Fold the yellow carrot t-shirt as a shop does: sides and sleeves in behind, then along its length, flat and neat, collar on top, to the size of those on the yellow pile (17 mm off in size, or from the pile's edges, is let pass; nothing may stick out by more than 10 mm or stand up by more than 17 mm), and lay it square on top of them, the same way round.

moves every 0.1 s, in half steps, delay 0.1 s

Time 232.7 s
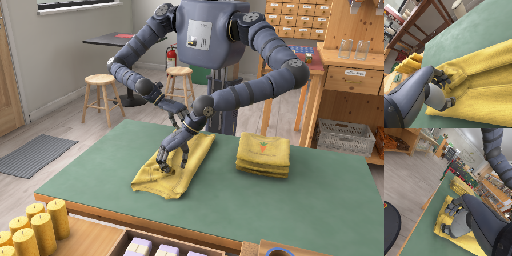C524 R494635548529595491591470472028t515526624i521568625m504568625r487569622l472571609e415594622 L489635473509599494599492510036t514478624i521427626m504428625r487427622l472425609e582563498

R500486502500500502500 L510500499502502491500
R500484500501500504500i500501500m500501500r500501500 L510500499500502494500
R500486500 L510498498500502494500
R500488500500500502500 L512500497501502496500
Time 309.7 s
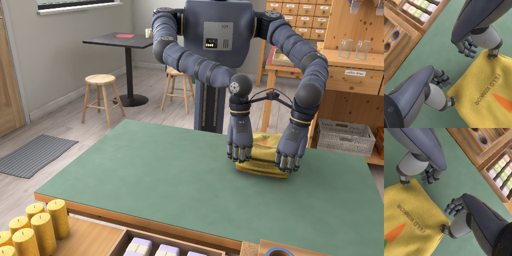C524 R544622476508589546501546411031t515524625i521570625m504570625r487570622l472572609e479553527 L575622465519589542552454572033t515477624i521430625m504429625r487429622l472427609e612564534

R495486487491500500500t500498500i500502500m500502500r500502500l500502500 L496486485493500506500t500501500
R496484489489500500500 L496484489491500505500
R498482495487498499500 L500482496490500507500e524494506
R500478500487498499500 L502480501490502508500
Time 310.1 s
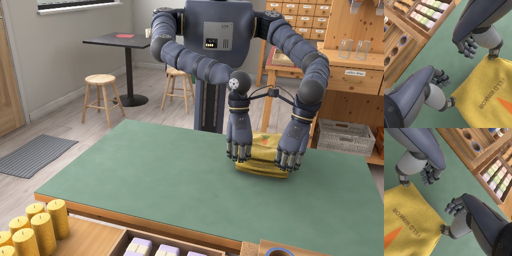C524 R543620473508591540501540408034t515522625i521572625m504572626r487572622l472574609e476551527 L574620462515591537553461575035t515478624i521428625m504428625r487427622l472426609e613563534

R500474504487498501500 L501474503487504509500
R501470507485496500500 L502470505487504509500
R501466507485496500500 L503466508487502509500
R500464509485496500500 L502462510490502508500
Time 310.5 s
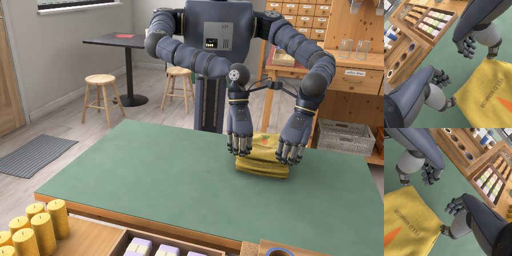C524 R543614472508596528503528404035t515522625i521572625m504572626r487573622l472575609e471548526 L574614462510596527557472577036t515478624i521428625m504428625r487427622l472426609e620563537

R501474507489498500500e482476501 L503472508493502506500
R501488503 L501488503
hold
hold
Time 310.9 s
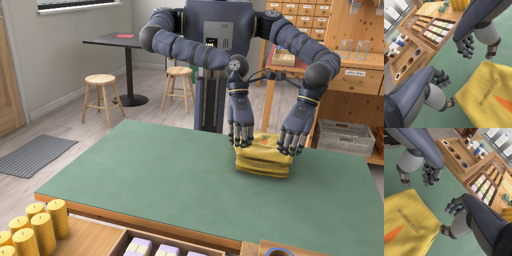C524 R543609473508598521505520402036t515522625i521572625m504572626r487573622l472575609e468544526 L574609463506597522559479578036t515478624i521428625m504428625r487427622l472426609e625562539

hold
hold
R501498503
hold
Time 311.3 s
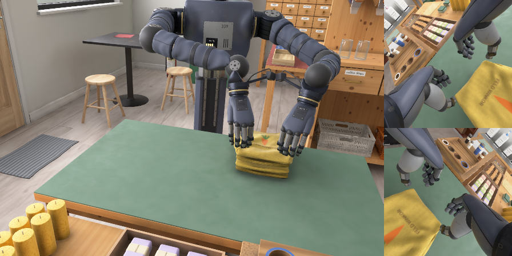C524 R543609473508597521505521402036t515522625i521572625m504572626r487573622l472575609e468544526 L574609463506597522559479578036t515478624i521428625m504428625r487427622l472426609e625562539

hold
hold
B500500502
B500500507
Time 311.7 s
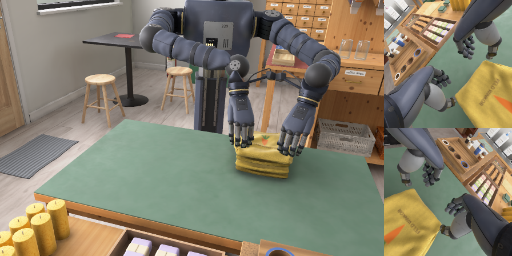C524 R544609473508597521505521402036t515522625i521572625m504572626r487573622l472575609e468544526 L574609463506597522559479578036t515478624i521428625m504428625r487427622l472426609e625562539

B500500514
B500500521
L504500502 B500500527
R502500501 B500500533
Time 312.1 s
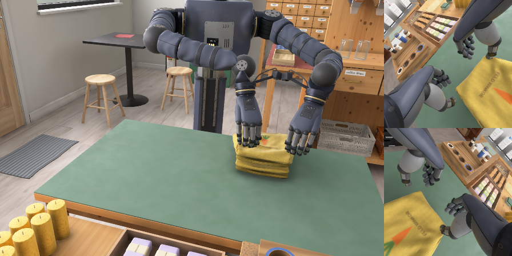C524 R551609474507597522509521403036t515522625i521572625m504572626r487573622l472575609e472544524 L582609465505597522556479580036t515478624i521427625m504428625r487427622l472426609e628562543

B500500539
R502500501 L502500501 B500500544
B500500550
R502498501 B500500555
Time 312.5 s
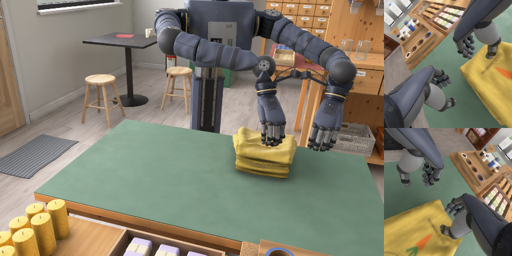C524 R569609478504597522521521405036t515522625i521572625m504572626r487573622l472575609e484544518 L601609473502597523545479587036t515478624i521427625m504428625r487427622l472426609e637562555

B500500560
R502498501 B500500564
B500500568
R500500503 B500500572
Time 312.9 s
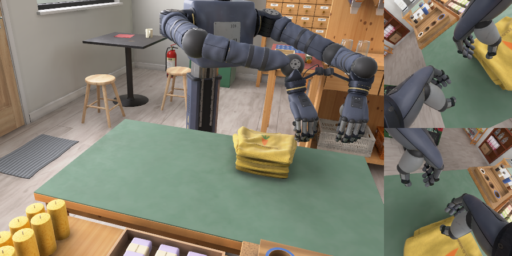C524 R596609488500597523538521410036t515522625i521572625m504572626r487573622l472575609e504544512 L629609489498597523528479593036t515478624i521427625m504428625r487427622l472426609e648562575

L501500501 B500500575
B500500578
B500500580
L498498501 B500500582
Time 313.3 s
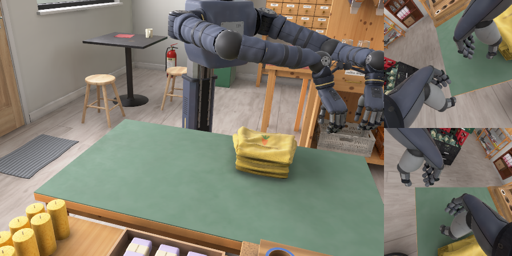C524 R622609504495597522555521419036t515522625i521572625m504572626r487573622l472575609e530544509 L654609512493597522509479597036t515478624i521427625m504428625r487427622l472426609e656562603

B500500584
R501498502 B500500585
B500500585
B500500585
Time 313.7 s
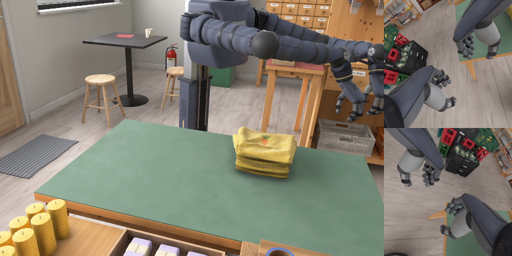C524 R650609531490597520574521436036t515522625i521572625m504572626r487573622l472575609e560544513 L678609547488597520485479596036t515478624i521427625m504428625r487427622l472426609e658562636

B500500585
B500500584
B500500582
B500500580
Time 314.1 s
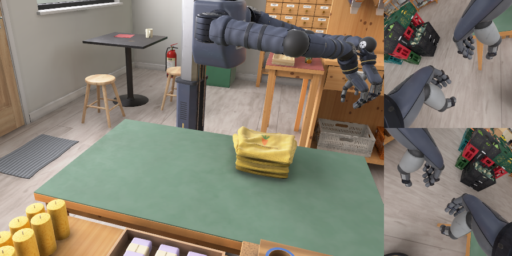C524 R672609570484597517589521460036t515522625i521572625m504572626r487573622l472575609e587544525 L695609592483597515458479588036t515478624i521427625m504428625r487427622l472426609e651562668

B500500578
B500500575
R498500498 B500500571
B500500567
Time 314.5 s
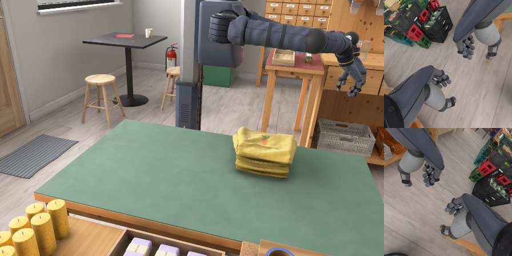C524 R681609604481597512596521481036t515522625i521572625m504572626r487573622l472575609e609544541 L698609632480597511439479576036t515478624i521427625m504428625r487427622l472426609e638562696

B500500562
B500500558
B500500553
B500500548
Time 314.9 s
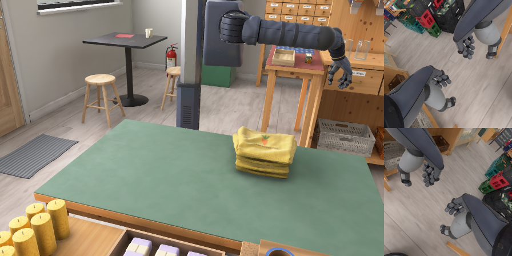C524 R682609632479597509598521499036t515522625i521572625m504572626r487573622l472575609e624544558 L694609663478597507426479563036t515478624i521427625m504428625r487427622l472426609e622562715

B500500542
B500500537
L500500496 B500500531
R501500498 B500500524
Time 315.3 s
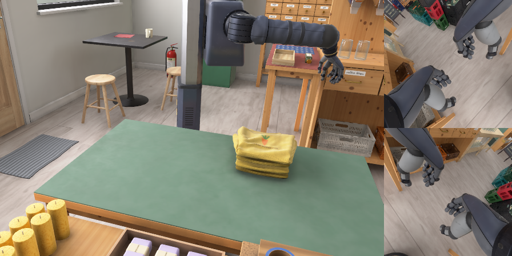C524 R680609651478597506597521511036t515522625i521572625m504572626r487573622l472575609e632544571 L688609683478597504418479554036t515478624i521427625m504428625r487427622l472426609e609562727

R502500497 B500500518
R500500496 L501498498 B500500512
hold
B504500501
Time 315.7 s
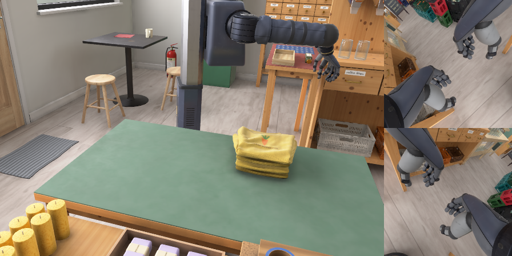C524 R679609658478597505596521516036t515522625i521572625m504572626r487573622l472575609e635544577 L685609690477597503416479550036t515478624i521427625m504428625r487427622l472426609e604562731

B513500499
L503502499 B523500499
R507504500 B533500499
B543500499
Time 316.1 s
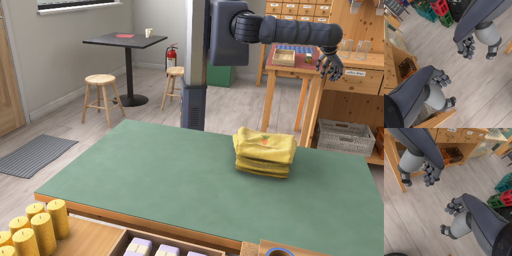C524 R685608659478597505597521516036t515522625i521572625m504572626r487573622l472575609e641544577 L692608691478597503416479550036t515478624i521427625m504428625r487427622l472426609e609562732

B551500498
B556500498
B560500498
B563500499
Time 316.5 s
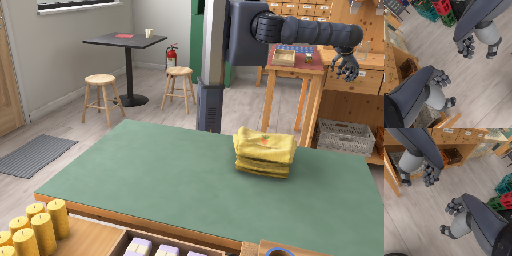C524 R708609661478597505597521516036t515522625i521572625m504572626r487573622l472575609e661544579 L715609693477597503416479550036t515478624i521427625m504428625r487427622l472426609e630562734

B564500499
B563500498
B560500498
B556500499
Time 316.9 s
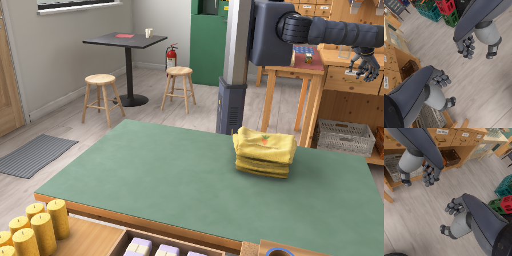C524 R736609663478597505597521515036t515522625i521572625m504572626r487573622l472575609e688544582 L743609695477597503416479550036t515478624i521427625m504428625r487427622l472426609e658562736

B549500499
B541500499
B532500499
B522500499
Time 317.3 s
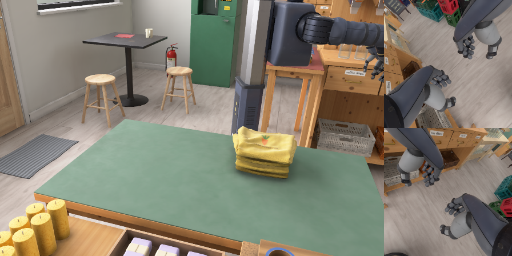C524 R756609665478597505597521515036t515522625i521572625m504572626r487573622l472575609e710544584 L763609697477597504416478551036t515478624i521427625m504428625r487427622l472426609e680562738

B511500500
B503500499
B499500495
B499500489
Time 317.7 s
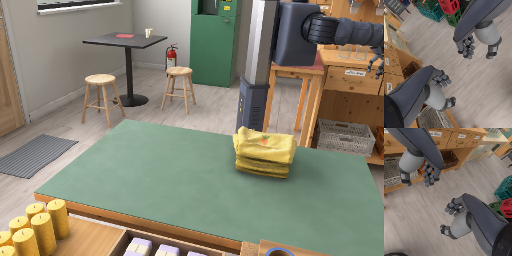C524 R760609665478597505597521515036t515522625i521572625m504572626r487573622l472575609e716544584 L767609697477597504417479551036t515478624i521427625m504428625r487427622l472426609e686562739

B500500483
B500500478
L502502496 B500500472
R499498497 B500500467
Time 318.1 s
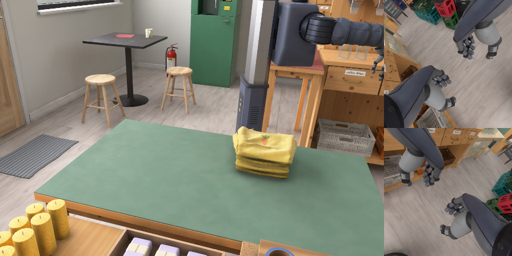C524 R762609656478597507597521509036t515522625i521572625m504572626r487573622l472575609e713544579 L771609688478597505420479555036t515478624i521427625m504428625r487427622l472426609e691562735

B500500462
B500500457
L501500498 B500500452
B500500448
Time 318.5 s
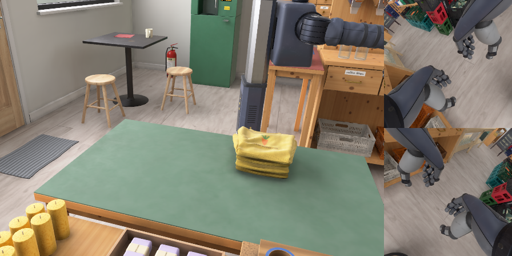C524 R763609638479597509598521497036t515522625i521572625m504572626r487573622l472575609e706544568 L776609668478597507427479565036t515478624i521427625m504428625r487427622l472426609e702562725

R499500497 B500500444
B500500439
B500500435
L500498498 B500500432
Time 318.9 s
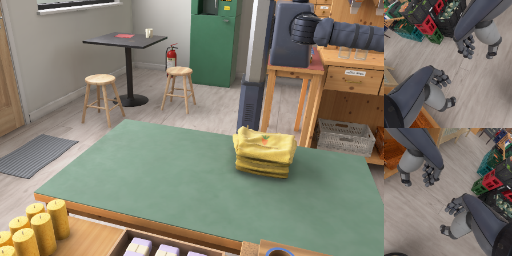C524 R761609611481597513596521480036t515522625i521572625m504572626r487573622l472575609e694544552 L779609638480597511439479577036t515478624i521427625m504428625r487427622l472426609e716562709

B500500429
B500500426
B500500423
B500500420
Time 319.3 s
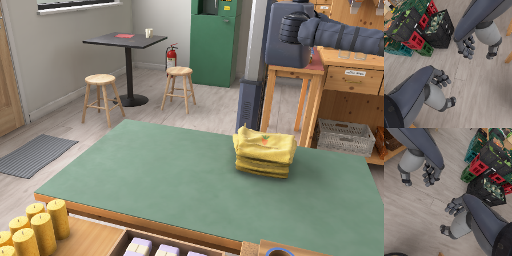C524 R752609578484597516589521460036t515522625i521572625m504572626r487573622l472575609e674544536 L776609601483597515457479588036t515478624i521427625m504428625r487427622l472426609e729562684

L498500498 B500500418
B500500417
R498498498 B500500416
B500500415
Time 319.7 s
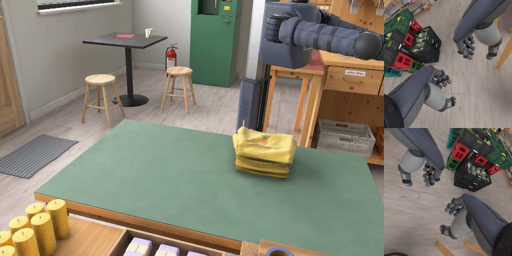C524 R734609545489597520577521439036t515522625i521572625m504572626r487573622l472575609e648544524 L762609561487597519480479596036t515478624i521427625m504428625r487427622l472426609e737562653

B500500414
B500500413
B500500413
B500500414
